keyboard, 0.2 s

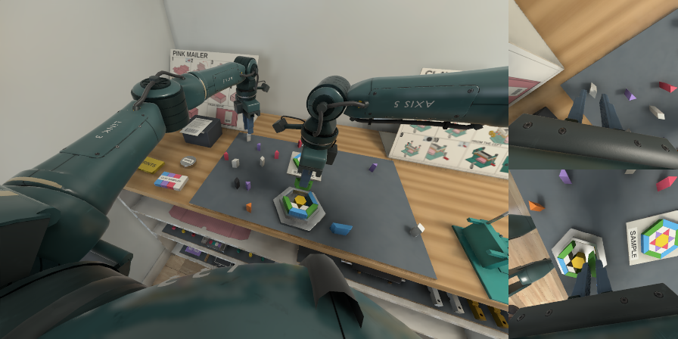R 130 327 292, 1 100 0, 32 0 95, 11. L -22 354 586, 3 100 2, 44 0 -90, 26. Base. Camera 419, 0 70 71, 100 0 0

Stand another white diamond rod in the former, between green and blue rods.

R> x1 L> a1
